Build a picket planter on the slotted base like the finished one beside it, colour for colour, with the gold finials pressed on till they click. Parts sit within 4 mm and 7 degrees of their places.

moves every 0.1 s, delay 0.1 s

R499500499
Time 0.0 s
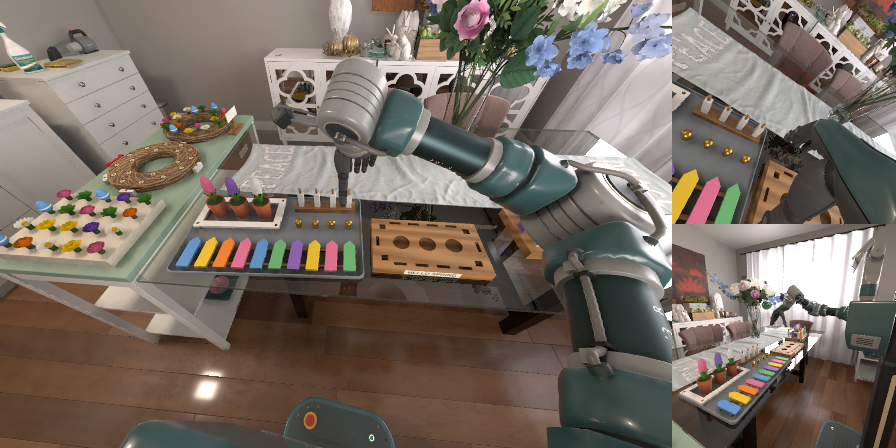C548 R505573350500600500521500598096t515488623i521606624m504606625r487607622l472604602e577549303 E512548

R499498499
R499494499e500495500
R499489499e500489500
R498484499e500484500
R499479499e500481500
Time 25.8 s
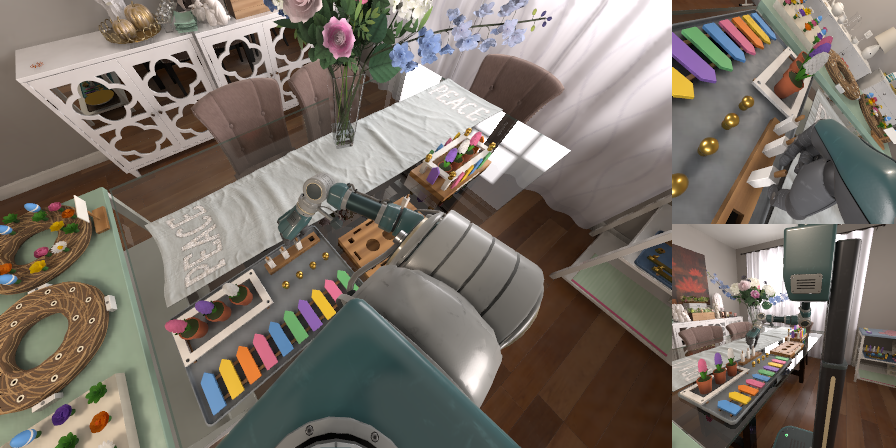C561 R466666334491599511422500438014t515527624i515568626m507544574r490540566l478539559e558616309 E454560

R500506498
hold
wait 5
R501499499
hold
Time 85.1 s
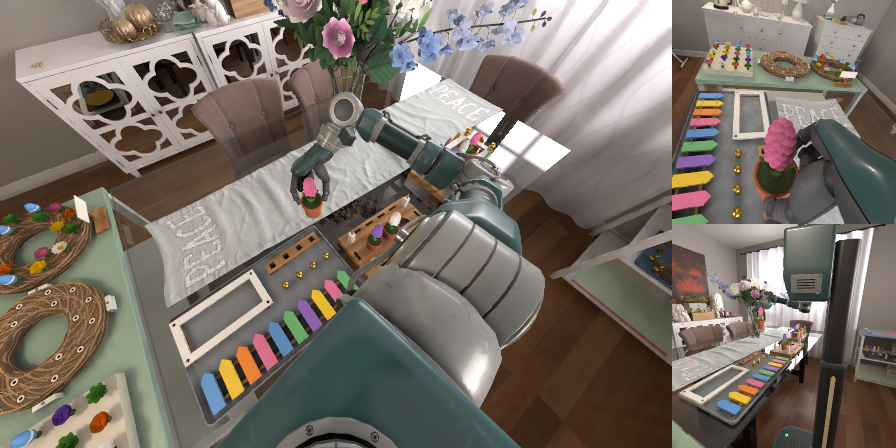C561 R488619343505591459401499486034t515513624i515579626m506544563r490542556l478542551e576589323 E454560

R553507522
R554509520501500499500
R554511519
R554513517
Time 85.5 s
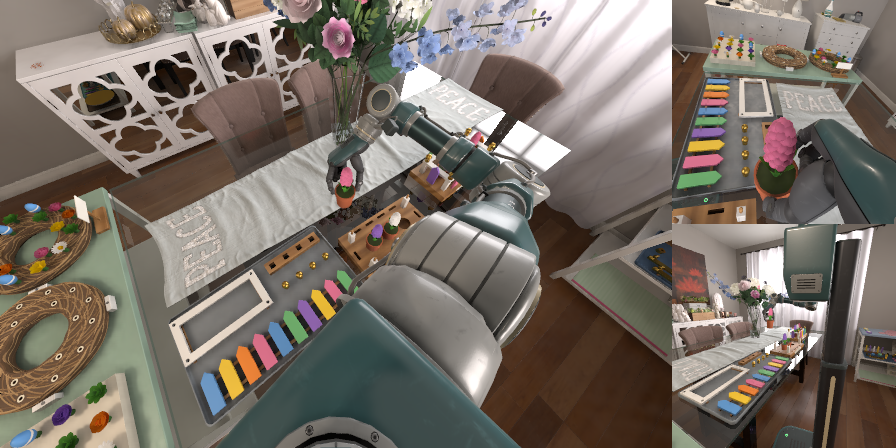C561 R510622353505591460401500486034t515513624i515579626m506544563r490542556l478542551e584587316 E454560

R553516516501500500500
R553520515
R553523512
R551527509500501499500
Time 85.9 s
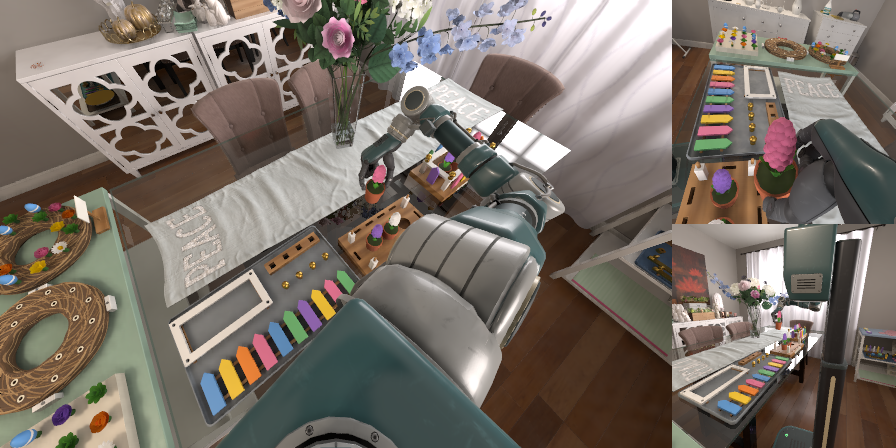C561 R532629360505592461401499486034t515513624i515579626m506544563r490542556l478542551e586588311 E454560

R549531506
R544534502501500499500
R538536497
R529536493
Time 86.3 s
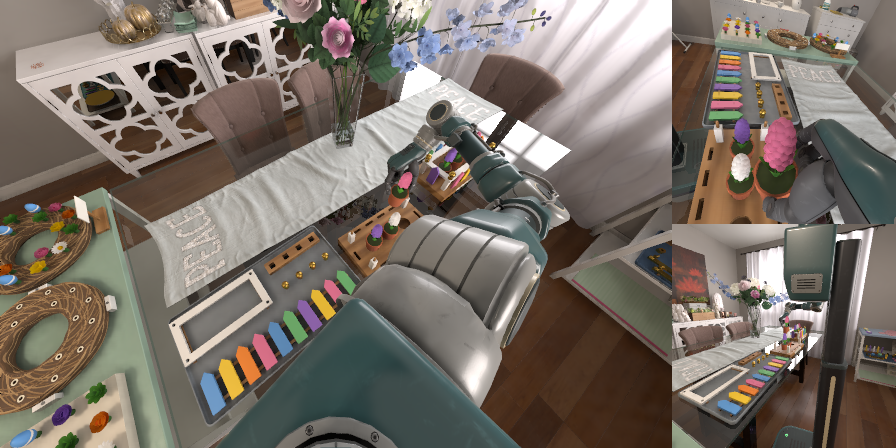C561 R552642363504592461401499487034t515513624i515579626m506544563r490542556l478542551e587590309 E454560

R521533491
R514528491501500499500
R510524490
R506517492
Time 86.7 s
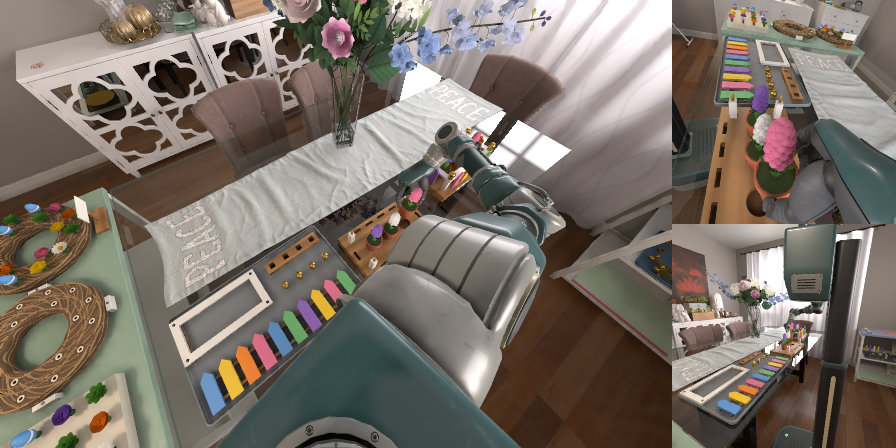C561 R560654361505592462401500487034t515513624i515579626m506544563r490542556l478542551e587593307 E454560

R502508495
hold
hold
hold
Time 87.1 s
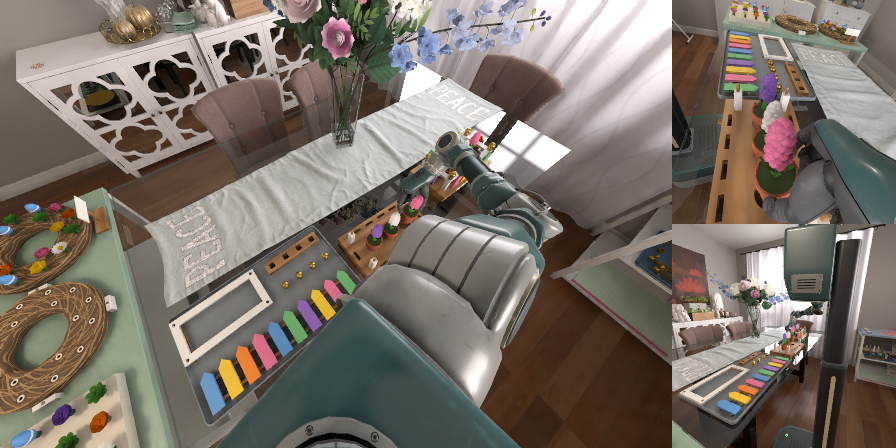C561 R561659359506592462401501487034t515513624i515579626m506544563r490542556l478542551e586594306 E454560

hold
hold
R498498499
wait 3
R500504498499501500500
R500508498498501500500
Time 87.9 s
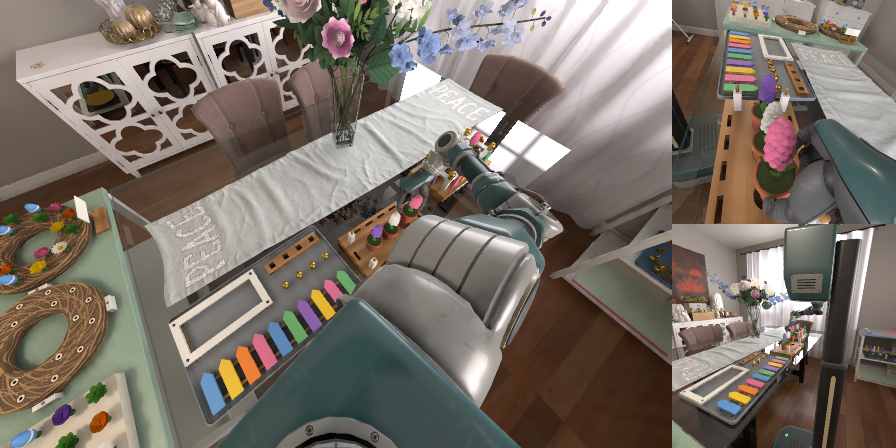C561 R561658359506592462401501487034t515513624i515579626m506544563r490542556l478542551e586594306 E454560

R500511498
R500511498e495502506
R500510496e497501504
R500508496
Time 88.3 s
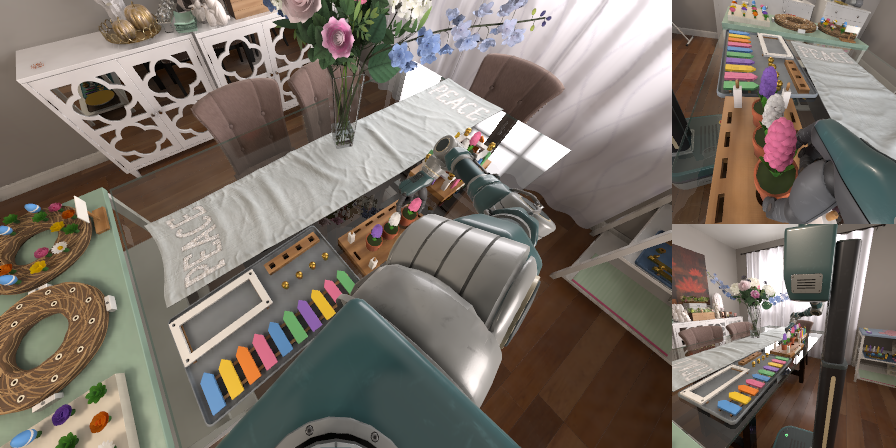C561 R561663358505592460401500488034t515513624i515579626m506544563r490542556l478542551e585595307 E454560

R499505497499500500500t502513499i500488499m500501500
R499505499496500499500
R499506502493500499500
R499507505492500499500
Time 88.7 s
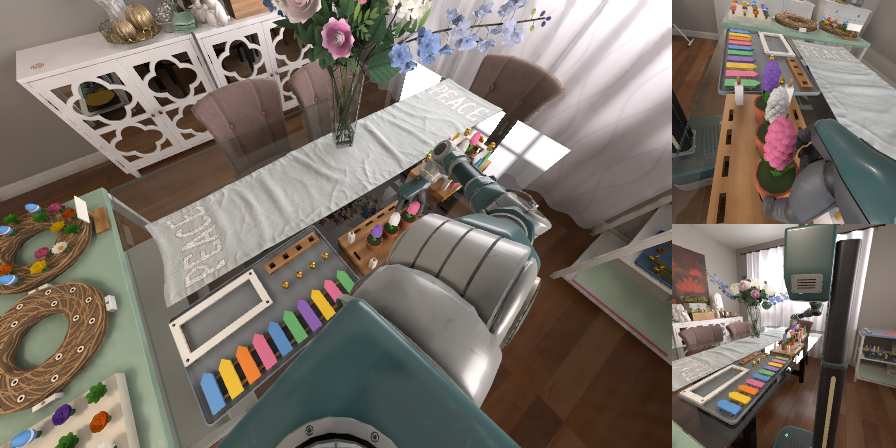C561 R561666358506590457401501488034t516514625i514580626m506545563r490542556l478542551e581596311 E454560

R498508504495500499500
R499507501
R499504498
hold
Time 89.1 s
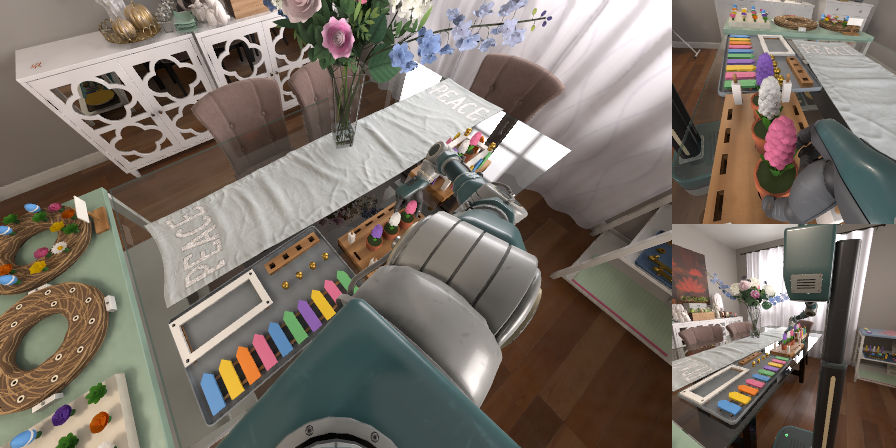C561 R561670359506587451401501488034t516514625i514580626m506545563r490542556l478542551e577598315 E454560

hold
R500500498t500512498i502487498
Rt499509499i501490499
Rt500503500i500497500
